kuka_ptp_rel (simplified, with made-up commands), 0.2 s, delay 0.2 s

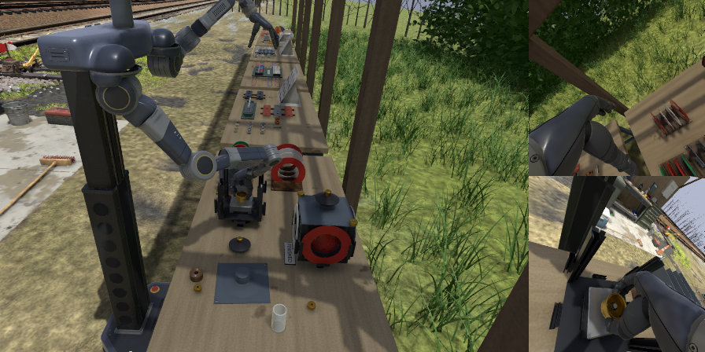R joints -13 43 -41 42 62 -93 -114, 396 62 103, 0 1 -100, -86 50 0, 42, tips 15 19 124, 24 76 125, 6 77 125, -10 40 61, -21 40 56. L joints 83 102 -51 68 94 -94 -8, 446 518 617, 0 0 -100, -100 0 0, 96, tips 15 12 123, 21 -106 124, 4 -106 125, -13 -107 122, -28 -104 102. Torso joints 818. Base. Camera 480 -1100 841, 0 87 -48, 100 2 5

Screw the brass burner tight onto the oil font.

R: PTP_REL {A1 5.10, A2 -9.43, A3 2.61, A4 12.61, A5 -6.34, A6 8.08, A7 18.47}
R: GRIP(27.5)
R: SET_ring({ring_x 0.0, ring_y 0.9, ring_z -1.4})
R: SET_little({little_x -0.4, little_y 1.1, little_z -0.6})
L: PTP_REL {A1 -0.02, A2 -0.04, A3 -0.03, A4 -0.16, A5 -0.02, A6 0.02, A7 -0.16}
